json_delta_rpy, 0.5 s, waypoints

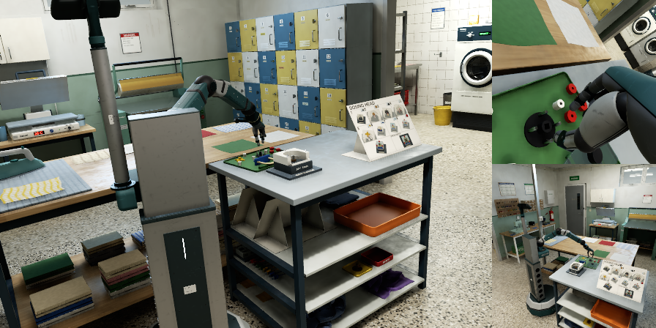R 527 -557 83, -4 -5 -100, 69 -72 1, 21, tips 15 22 125, 15 74 126, 6 43 74. Base. Camera -1511 136 624, 92 -27 -29, -31 -95 -8

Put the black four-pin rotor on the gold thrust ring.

{"arm": {"position": {"x": 4.5, "y": 3.7, "z": -2.1}, "rotation": {"roll": 0.1, "pitch": 0.0, "yaw": 0.5}, "grip": 0.04, "thumb": {"thumb_x": 1.6, "thumb_y": 14.9, "thumb_z": -3.0}, "index": {"index_x": 1.7, "index_y": -17.1, "index_z": -3.0}, "middle": {"middle_x": 0.1, "middle_y": 0.4, "middle_z": -1.9}}}
